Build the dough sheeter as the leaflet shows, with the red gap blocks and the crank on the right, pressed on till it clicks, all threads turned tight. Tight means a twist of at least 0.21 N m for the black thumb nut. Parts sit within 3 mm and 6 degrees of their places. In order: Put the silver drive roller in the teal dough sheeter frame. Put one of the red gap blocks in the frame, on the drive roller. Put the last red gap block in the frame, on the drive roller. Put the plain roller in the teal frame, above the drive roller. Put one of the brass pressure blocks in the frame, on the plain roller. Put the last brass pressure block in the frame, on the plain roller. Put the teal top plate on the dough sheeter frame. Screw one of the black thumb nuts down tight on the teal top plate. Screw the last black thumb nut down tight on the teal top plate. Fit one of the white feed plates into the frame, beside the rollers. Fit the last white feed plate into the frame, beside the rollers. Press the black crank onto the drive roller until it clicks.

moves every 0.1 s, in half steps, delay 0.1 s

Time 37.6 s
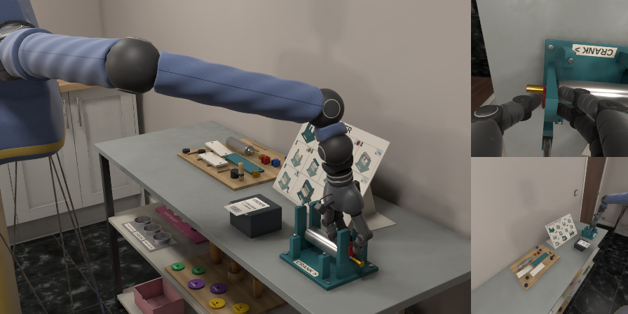C520 R562674580518598512445500584027t500474677i515524677m485524678e440557566

Ri500506501
Ri500505501
R498484502
R498462502
R496440501i500498500
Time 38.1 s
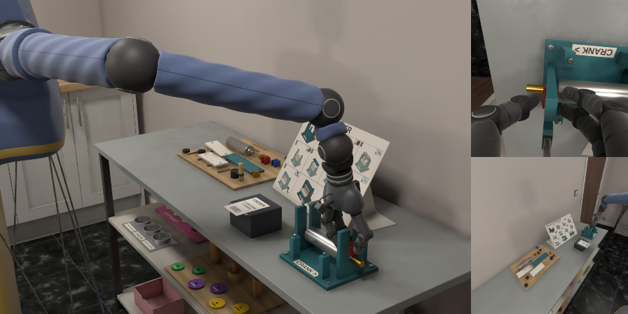C520 R562671580518598512445500584034t500473677i515531678m485526678e439556566

R496426501i500496500e503472507
R496418501t500502500i500495500m500498500
R497408506500498500500t500501500i500499500m500499500
R488416523496490497500t500504499i500498499m500496499
R477440547489478494500t500501500i500497500m500499500
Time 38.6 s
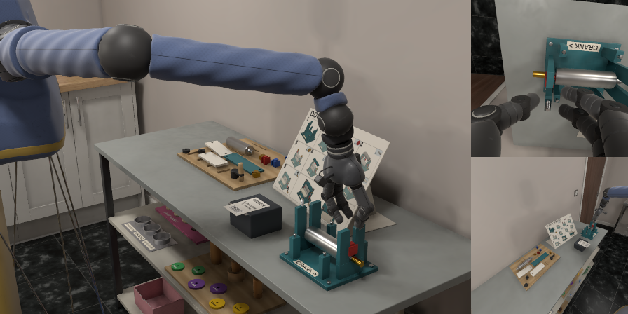C520 R561650581519597512443501582029t500474677i515527678m485525678e436548564

R468464564483470491500t500503499i500497499m500498499
R467478572483468491500t500499500i500498500m500501500
R467488572485468492500e493490495
R466494574485466494500e496486499
R468496574483466493500
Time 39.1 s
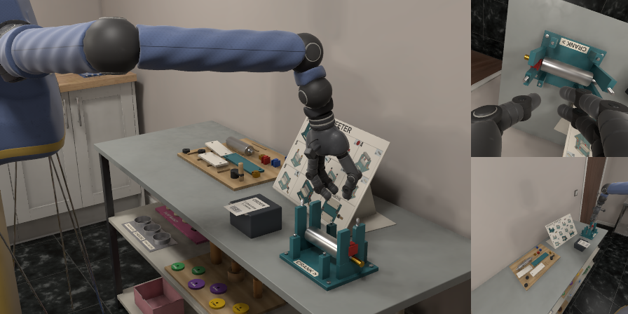C520 R554645597525597504425516564027t500475676i515524678m485524678e431544560

R468498574483466493500
R466498574484466496500
R466500574484466496500e509512505
R468500574484466496500e513514508
R470502574486466496500e516506513
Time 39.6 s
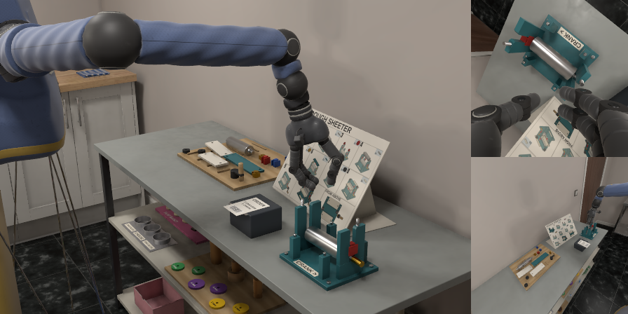C520 R546646616530595497410529533027t500474676i515524678m485524678e432544561

R472502577486466498500e521496519
R470504578486466498500e521488521
R470504578488466498500
R472504579490464500500
R474504579490464502500
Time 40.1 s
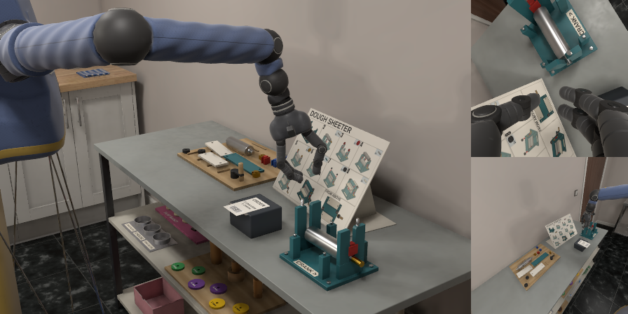C520 R539648638533594495406533496027t500474676i515524678m485524678e438541567

R474504579491462503500
R474506579491462503500e528492531
R474508579492464501500e529488535
R474506579492464501500e529486537
R474506579492462501500
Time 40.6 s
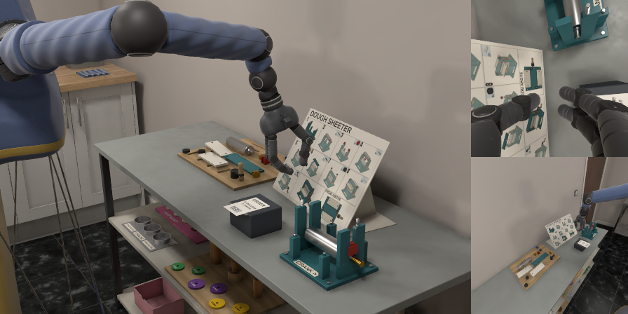C520 R533650657533594498411531465027t500474676i515524678m485524678e446537576

R478508580492462501500
R478510580492464501500
R478508580492464501500
R478508580494464501500e531490547
R479508582494462501500e533492552
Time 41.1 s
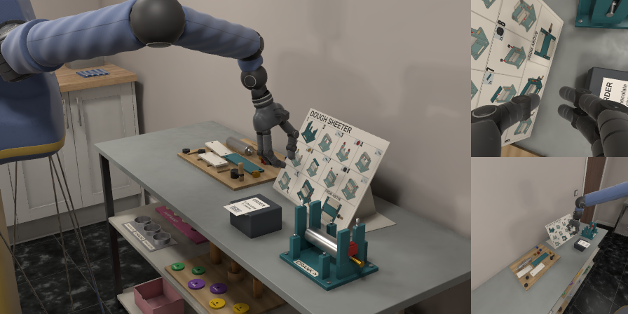C520 R528653678533595501429525435027t500474676i515524678m485524678e454535589

R480508580492462499500e531496549
R480512580492462499500e532500554
R482510580492464499500
R484510580492464499500
R484510580494462499500
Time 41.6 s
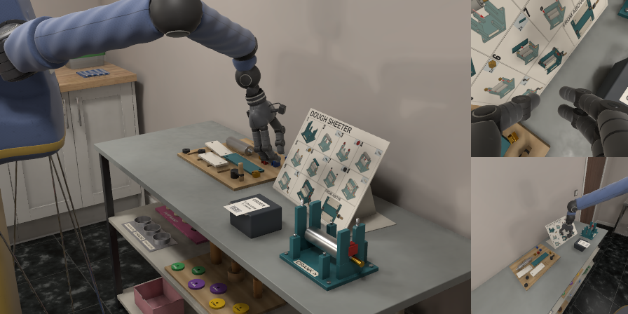C520 R523656700532595505456519413027t500474676i515524678m485524678e463533604

R483510582494462499500e528502557
R483510582494464499500e527498561
R483512582494462499500e526502565
R486514581494462499500
R488512579494462499500
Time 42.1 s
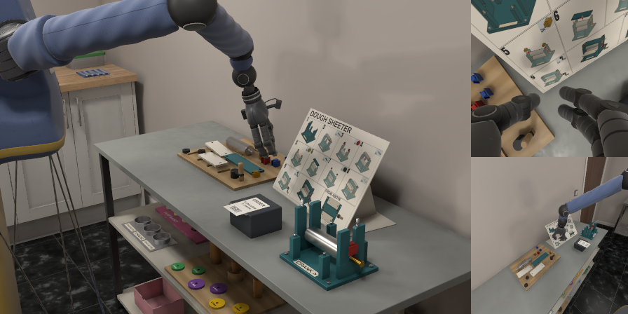C520 R520660722530595509489513402027t500474676i515524678m485524678e470532621

R490512581496464501500
R489514583496464501500
R490514581494462499500e519504572
R490516581494462499500e517504573
R489516583494462499500e515506571
